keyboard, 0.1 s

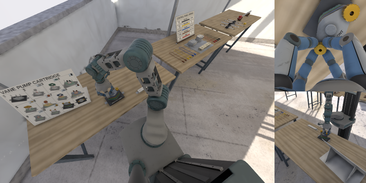R -237 609 391, 0 100 0, 47 0 -88, 20, tips 0 -20 157, 20 0 157, 0 20 157, -19 0 157. Base. Camera 718, 0 83 56, 100 0 0

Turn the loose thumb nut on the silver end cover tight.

> e11 x15
